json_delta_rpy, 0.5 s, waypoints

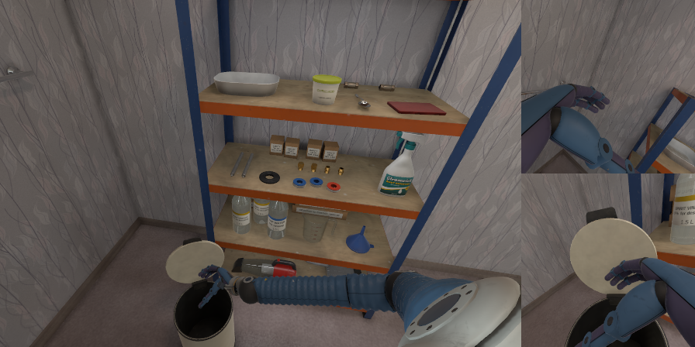R 654 -200 486, 35 74 -58, 90 -44 0, 112, tips 15 -25 139, 23 102 143, 6 102 142, -11 102 137. L 773 53 1414, 15 -93 -34, -99 -12 -12, 116, tips 15 27 139, 23 -111 142, 6 -111 142, -11 -111 137. Camera 91 -53 1408, 67 -49 -56, -58 -82 3

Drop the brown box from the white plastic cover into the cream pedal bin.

{"right": {"position": {"x": 0.1, "y": 0.1, "z": 89.0}, "rotation": {"roll": 0.1, "pitch": 0.1, "yaw": 0.2}, "grip": 0.99, "thumb": {"thumb_x": 0.1, "thumb_y": -1.8, "thumb_z": -0.7}, "index": {"index_x": 0.0, "index_y": 9.0, "index_z": -1.0}, "middle": {"middle_x": 0.0, "middle_y": 9.0, "middle_z": -1.0}, "ring": {"ring_x": 0.0, "ring_y": 9.0, "ring_z": 0.0}}, "left": {"position": {"x": 0.0, "y": -0.4, "z": 0.1}}}
